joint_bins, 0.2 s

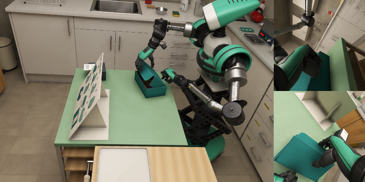R joints 96 31 -76 109 68 -91 62, 484 -13 950, -21 -4 -98, 95 21 -21, 70, tips 15 6 126, 20 92 128, 4 91 126, -12 93 122, -27 93 107. L joints 43 63 -68 140 25 -13 3, 360 -20 862, 48 -49 -73, -1 82 -57, 0, tips 21 -45 81, 17 -48 124, 6 -43 74, -10 -40 66, -22 -39 59. Torso joints 193. Base. Camera 814 1175 1683, -19 -78 -60, -98 17 9

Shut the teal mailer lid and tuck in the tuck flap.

129 128 129 130 128 126 131 182 128 126 128 128 130 128 128 126 128 128 127 128 128 126 129 128 128 128 128 128 128 128 0 128 128 128 128 128 128 128 128 128 128 128 128 128 128 128 128 128 128 128
